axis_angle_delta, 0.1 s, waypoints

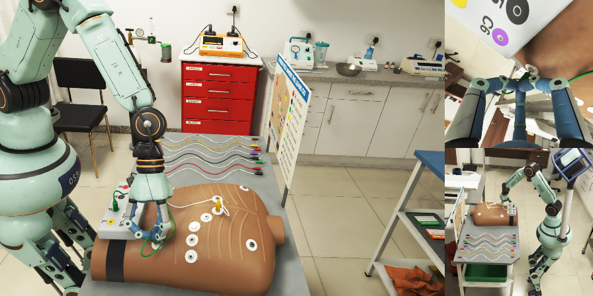R 423 -364 120, 6 -45 -89, 98 21 -4, 0, tips 0 -7 133, 7 4 130, -6 7 134. Base. Camera 537 -828 631, 5 86 -50, 100 -2 6

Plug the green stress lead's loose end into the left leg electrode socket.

position: 0.1 0.2 -0.5; rotation: -0.49 0.85 0.20 0.9; gripper: 0.0; thumb: 0.0 0.9 -0.7; index: -0.7 -0.4 -0.5; middle: 1.2 -1.0 -1.1
base: 0.0 0.1 0.0
